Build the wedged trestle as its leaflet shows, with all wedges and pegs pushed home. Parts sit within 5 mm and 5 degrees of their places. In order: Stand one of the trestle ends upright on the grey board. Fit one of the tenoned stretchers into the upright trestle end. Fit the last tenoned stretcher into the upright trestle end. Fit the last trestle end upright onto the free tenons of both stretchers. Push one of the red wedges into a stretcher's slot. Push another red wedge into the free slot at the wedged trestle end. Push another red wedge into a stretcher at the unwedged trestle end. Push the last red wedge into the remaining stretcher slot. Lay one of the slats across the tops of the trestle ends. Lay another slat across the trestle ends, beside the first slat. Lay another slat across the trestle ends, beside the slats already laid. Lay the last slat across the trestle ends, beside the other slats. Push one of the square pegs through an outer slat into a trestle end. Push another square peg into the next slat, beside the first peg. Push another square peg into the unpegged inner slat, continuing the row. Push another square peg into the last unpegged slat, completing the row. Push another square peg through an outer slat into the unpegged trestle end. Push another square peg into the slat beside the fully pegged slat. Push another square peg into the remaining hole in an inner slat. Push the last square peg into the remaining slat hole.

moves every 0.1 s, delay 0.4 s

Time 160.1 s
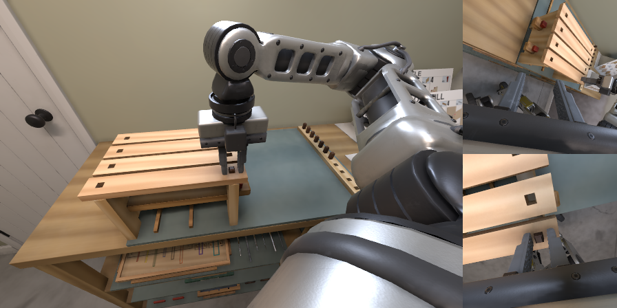C540 R498566313501600501599499514022e565525335 L403536277542572555575438523044e381526181

R517479511
R534489522
R543503528
R544514528
R543520528
R542521528
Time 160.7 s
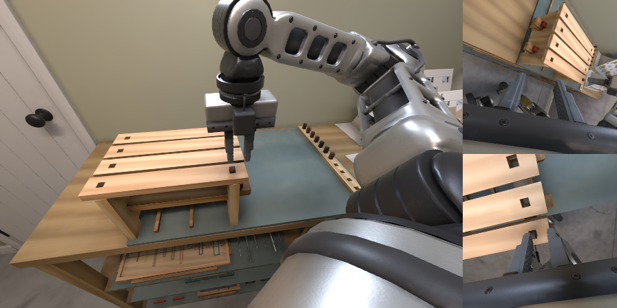C540 R506559318501600501599499514023e573525332 L403536277543572555575438523044e381526181

R543521528500500500500
R543520528e527511466
R544518528e521510469
R544516528e516509473
R544515528
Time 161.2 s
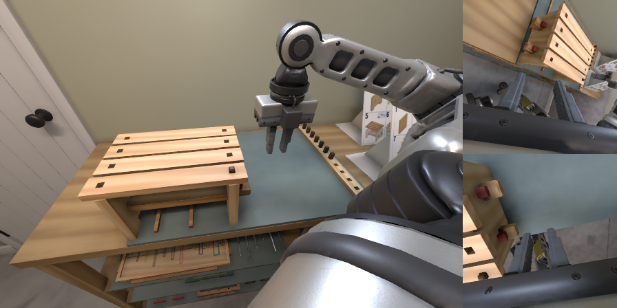C540 R529569333501600500599499514023e595533313 L403536277542572555575438523044e381526181

R544515528
R545515528
R545515529
R545516528
R544517527e501503497
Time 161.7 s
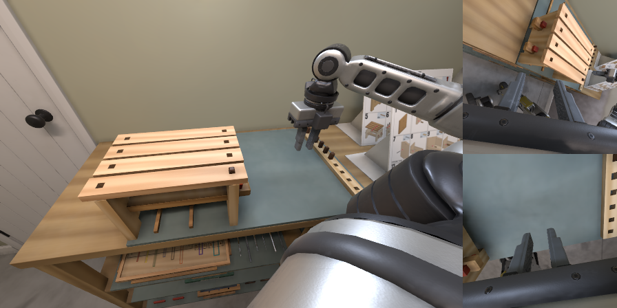C540 R554578348501600500599499514023e604537299 L403537277542572555575438523044e381527181

R543519527501500500500
R541523527
R537530524
R530533520
R517524512
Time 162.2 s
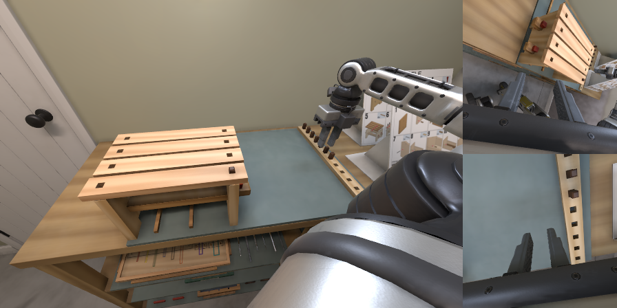C540 R578587363501600500599499514023e606537297 L403537277542572555575438523044e381526181

R504510505
hold
R498500501
hold
hold
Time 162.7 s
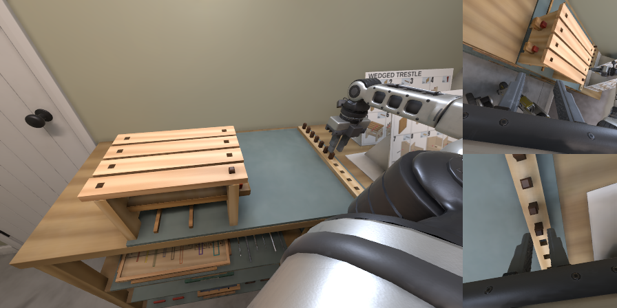C540 R592600371501600500599499514023e604536300 L403537277542572555575438523044e381526181

R500506499
R500512499
R500510500
R500505500500499501500
hold
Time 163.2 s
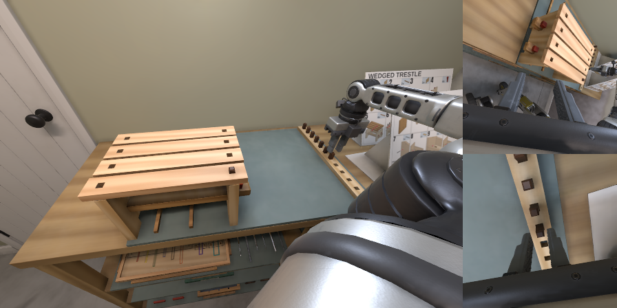C540 R591601371501600501599499514023e604536301 L403537277542572555575438523044e381526181

R500501500500500500500
hold
R500500500500500500477
hold
hold
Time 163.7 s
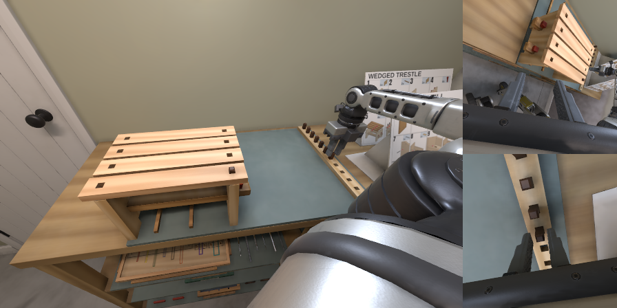C540 R591604371500600500599500515023e604536301 L403537277542572555575438523044e381526181

hold
R500492500
R500478500e501504498
R492467497
R480462491
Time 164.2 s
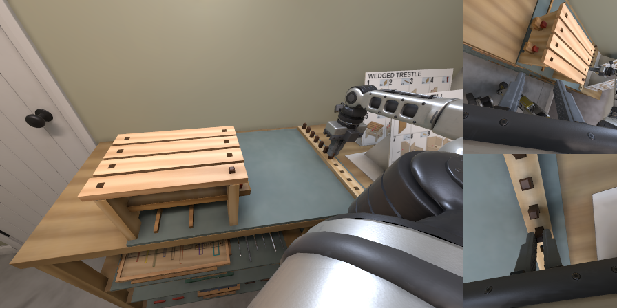C540 R591604371500600500599500515011e604536301 L403537277542572555575438523044e381526181

R469465485
R461472481
R456479479
R454483478
R453485478e496501508
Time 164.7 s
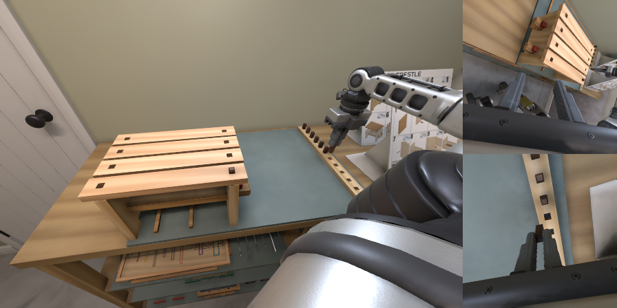C540 R583588368501600501599499515011e605537298 L403537277542572555575438523044e381527181

R452487478e493502513
R452488478
R452489477
R453489477
R453487477
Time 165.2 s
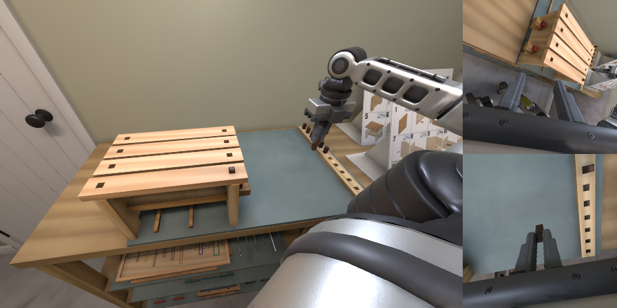C540 R559578356501600501599499515011e604536301 L403536277542572555575438523044e381526181

R454484478
R456480478
R458476479
R459472480
R460471480499500500500
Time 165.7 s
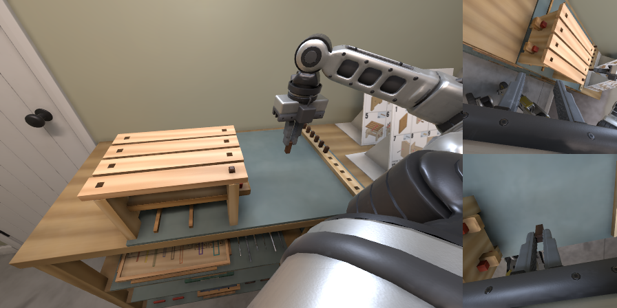C540 R533571343501600501599499515011e596533313 L403536277542572555575439523044e381526181

R460471480e462480526
R458477480
R455486481
R464495485
R482501493
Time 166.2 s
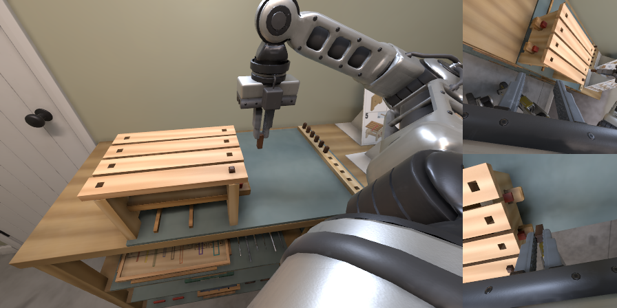C540 R511556332501600501599499515011e578526329 L403536277542572555575439523044e381526181

R495503499
hold
hold
hold
hold
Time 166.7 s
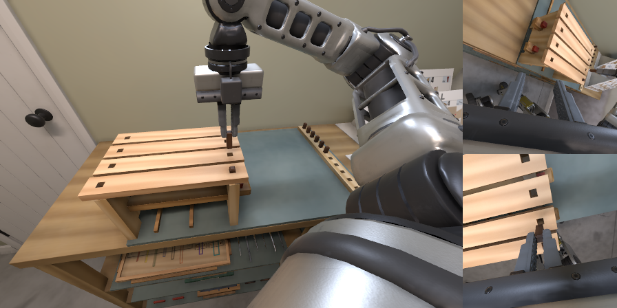C540 R496553326500600500599500515011e563521335 L403536277542572555575439523044e381526181

R501504500
R501508500
R501509500
R501509500
R501511501
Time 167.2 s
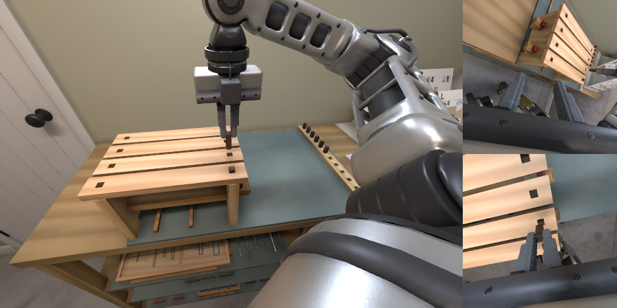C540 R496553326500600500599500515011e564521335 L403536277542572555575438523044e381526181

R500513501
R500515500
R499516499
R500517499
R500515500
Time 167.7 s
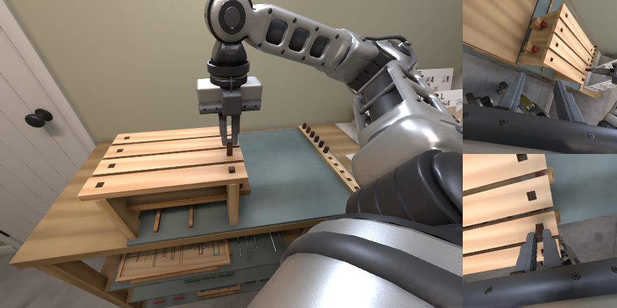C540 R496559326500600500599500515011e565523335 L403536277542572555575438523044e381526181

R500509500
R500503500
hold
hold
R500503500500500500512
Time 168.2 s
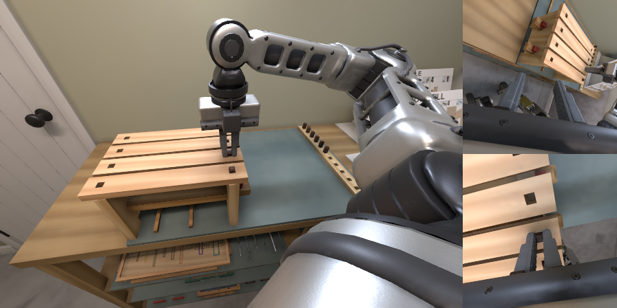C540 R496566326500600501599500515011e566526335 L403536277542572555575438523044e381526182

hold
hold
hold
R499501500
R499490500
R502480502
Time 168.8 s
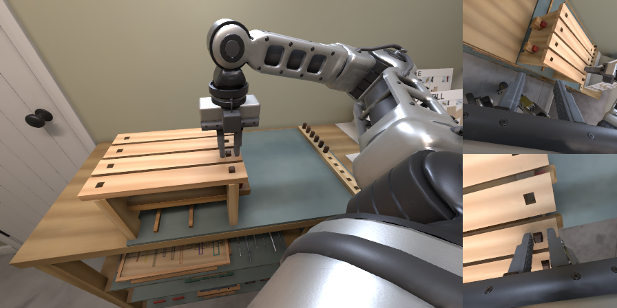C540 R496566326500600501599500515022e566526335 L403536277542572555575438523044e381526181

R518481511
R535492520
R543505525
R544515526
R543519526
R543520526
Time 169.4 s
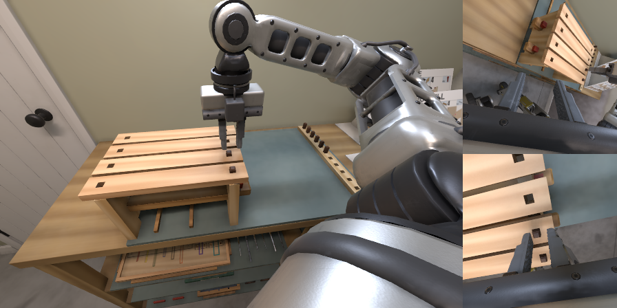C540 R500560328500600501599500515023e569525334 L403536277543572555575438523044e381526182

R544520525
R544519525
R544517526
R544515526e516507479 Le500499500
R545515526
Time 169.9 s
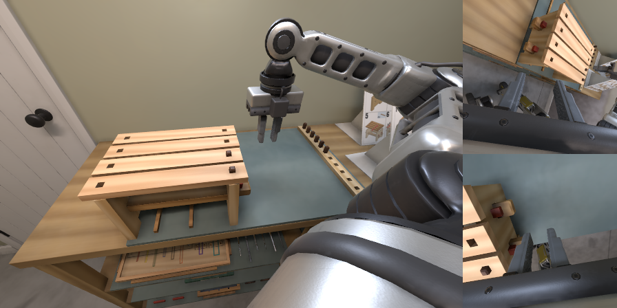C540 R523567342500600500599500515023e589531320 L403536277542572555575438523044e381526181

R545514526
R545514526
R545515526
R545516526
R544517525e500503500 Le500499500
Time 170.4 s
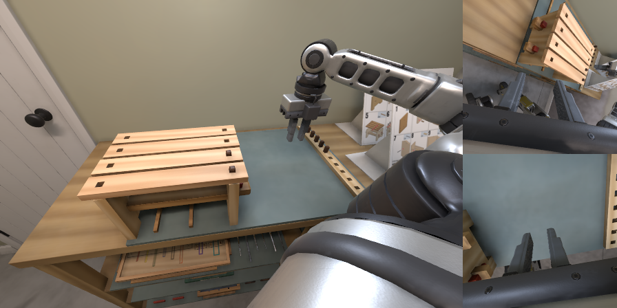C540 R550577357500600500599500515023e601534306 L403536277542572555575438523044e381526181

R543519525
R542522525
R537529522
R530533518
R517523510
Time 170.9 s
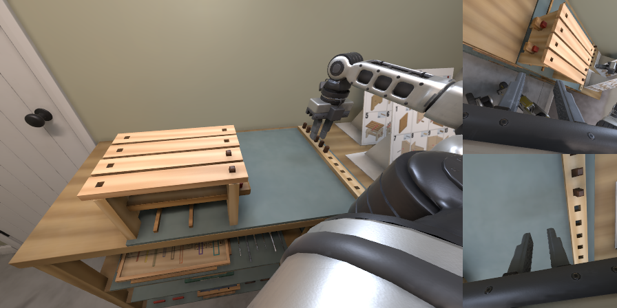C540 R572585370500600500599500515023e602534304 L403536277542572555575438523044e381526181

R505510504
hold
hold
hold
hold
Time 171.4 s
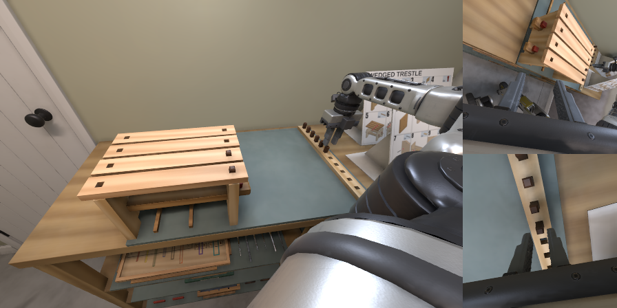C540 R590599380500600500599500515023e599534309 L403536277542572555575438523044e381526181

R499507500500501500500
R499512500
R500511500
R500506500
hold
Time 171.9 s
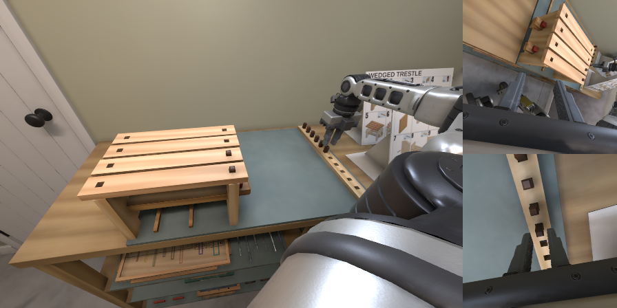C540 R590600380501600500599499514023e599534309 L403536277542572555575438523044e381526181

hold
R500500500500500500477
hold
hold
hold
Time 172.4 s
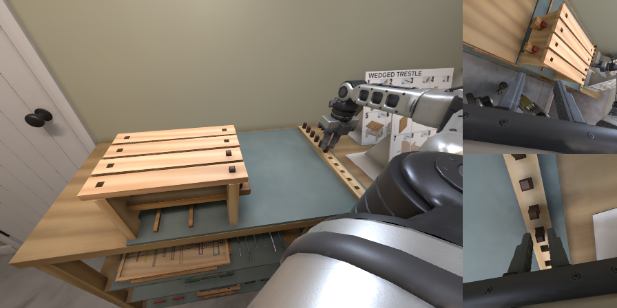C540 R590603380500600500599500514023e598534310 L403536277542572555575438523044e381526181

R500497500
R500485500
R498472499
R487464494
R474463489
R463468485
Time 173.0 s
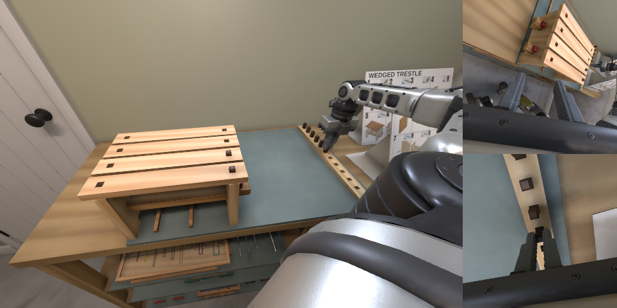C540 R590602380501600500599499514011e598534309 L403536277542572555575438523044e381526181

R457476482e501503498 Le500499500
R454481481
R453484481
R452487480
R452489480
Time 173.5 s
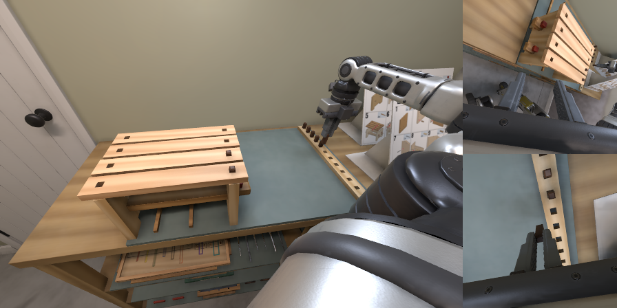C540 R577584375501600501599499514011e600534306 L403536277542572555575438523044e381526181

R452490479
R452489479
R453488480
R453486480
R454482480
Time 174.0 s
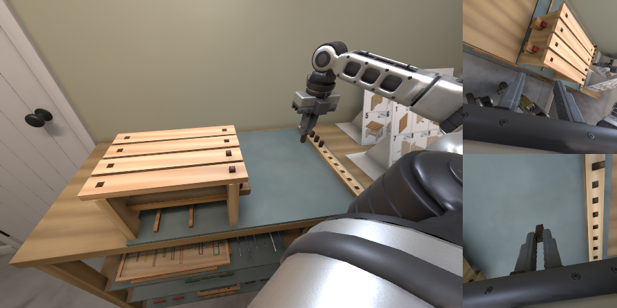C540 R554577365501600501599499514011e599534309 L403536277542572555575438523044e381526181

R456477481
R458473482e473490522
R460471482e471484521
R460471482e468485521
R459473482e464485520
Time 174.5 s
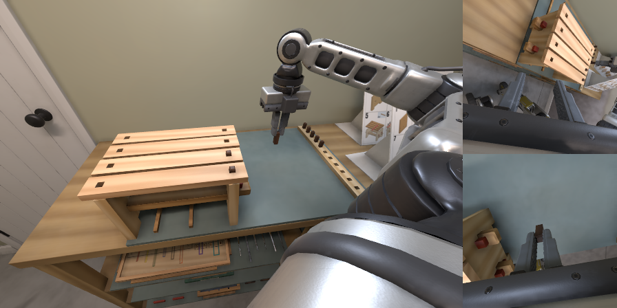C540 R529570354501600501599499514011e590532320 L403536277542572555575439523044e381526181

R456481483e462485518
R458490484
R473498490
R490501497
R499502500
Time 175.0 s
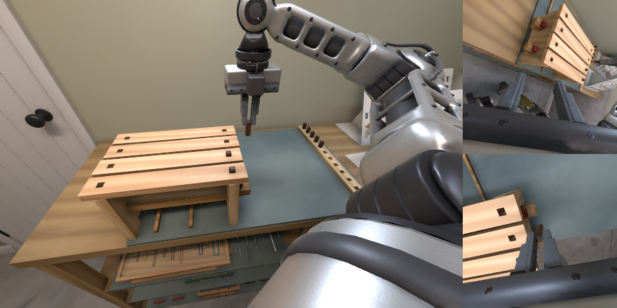C540 R506555344501600501599499514011e572525332 L403536277542572555575439523044e381526181

hold
hold
hold
R501508501500499500500
R501515501
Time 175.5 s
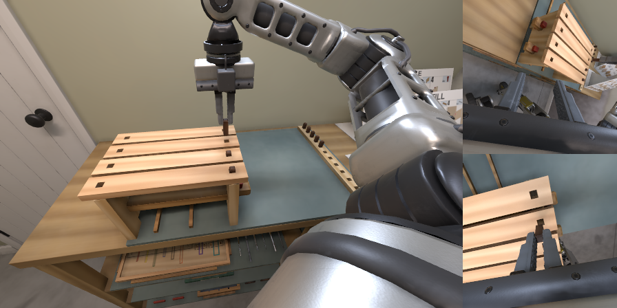C540 R494553339500600500599500514011e562521336 L403536277542572555575439523044e381526181

R501516501
R500514500
R500515499
R500517499
R500516500
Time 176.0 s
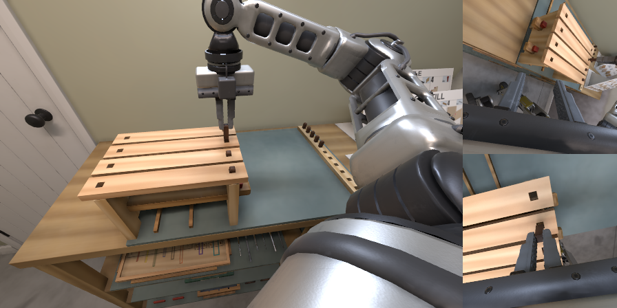C540 R494558340500600500599500515011e563523336 L403536277542572555575438523044e381526181

R500514500
R500509500
hold
hold
hold
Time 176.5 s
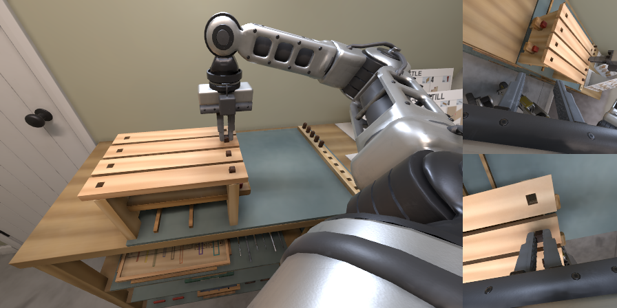C540 R494566340500600500599500515011e565526335 L403536277542572555575438523044e381526181

R500503500500500499512
hold
R500502501500500500500
hold
R500496500
R499484500
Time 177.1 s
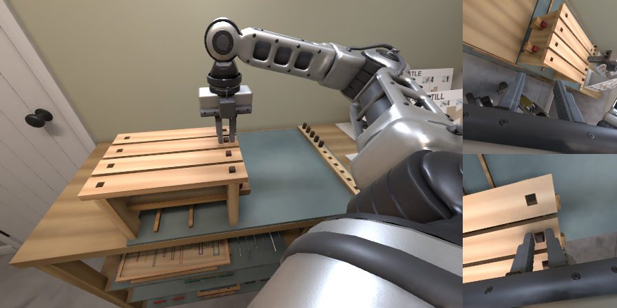C540 R494566340501600501599499515022e564526336 L403536277542572555575438523044e381526181

R509478506
R527486514
R540499521
R544511524
R544518524
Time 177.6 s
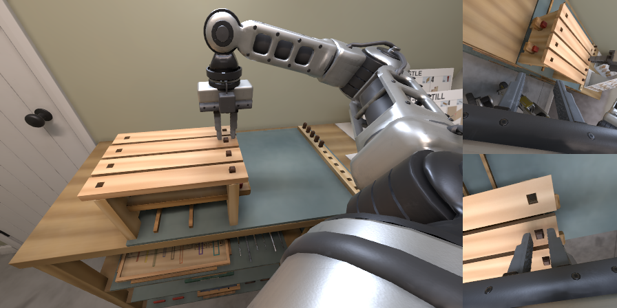C540 R496561340501600501599499515023e565525335 L403536277542572555575438523044e381526181

R544520523500500500500
R544520523
R544519524
R544518524
R545517524
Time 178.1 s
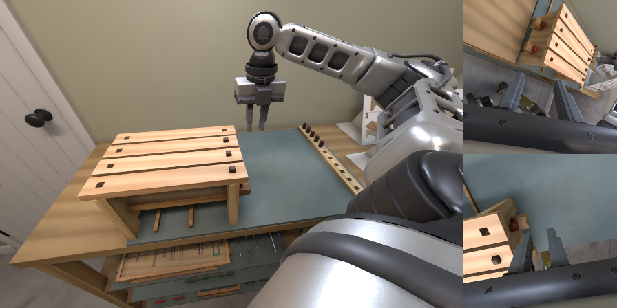C540 R519566353500600500599500515023e583530326 L403536277542572555575438523044e381526181

R545516523
R545515523
R545515524
R545514524
R545515524e503504496 Le499500500
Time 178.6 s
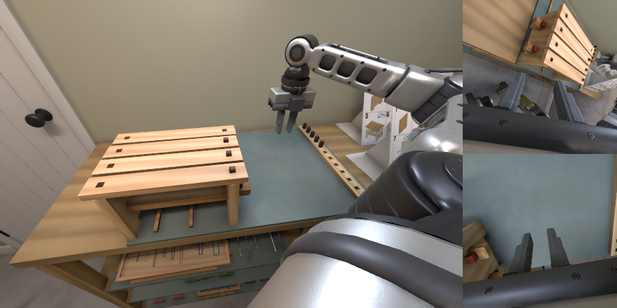C540 R543576366500600500599500515023e594533316 L403536277542572555575438523044e381526181

R545516524
R544517524
R544520523
R540525521
R535532518
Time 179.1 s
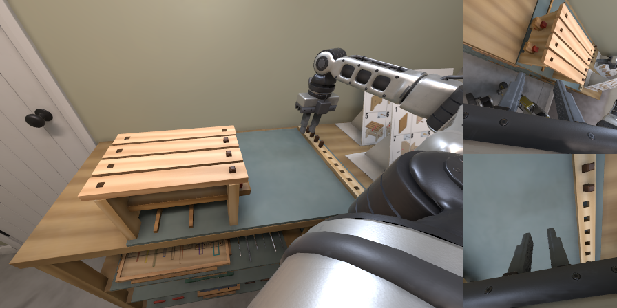C540 R565583377500600500599500515023e596534312 L403536277542572555575438523044e381526181

R524529513
R510516507
R501505502
R499501500
hold
